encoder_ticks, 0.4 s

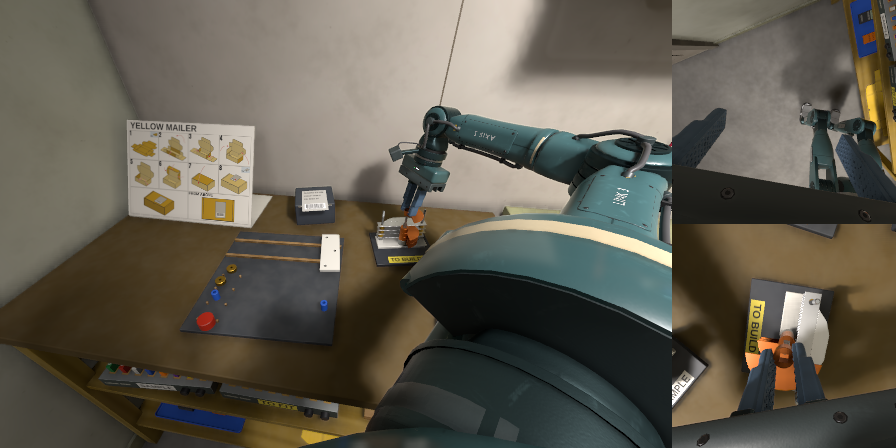R joints 78 99 -79 83 -76 87 -83, 321 -599 134, 8 19 -98, 92 -39 0, 18. L joints -14 126 26 89 125 -98 14, 402 421 359, 0 0 -100, 0 -100 0, 110. Torso joints 379. Base. Head -48 37. Camera 87 -65 501, 53 -59 -60, -74 -67 0
2931,3178,1145,2998,1184,3040,1103,18,1893,3479,2342,3058,3468,930,2206,110,379,0,0,2048,1502,2468

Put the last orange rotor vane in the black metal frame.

2906,3176,1109,2992,1204,2979,1078,9,1893,3479,2342,3058,3469,930,2206,110,379,0,0,2048,1502,2468
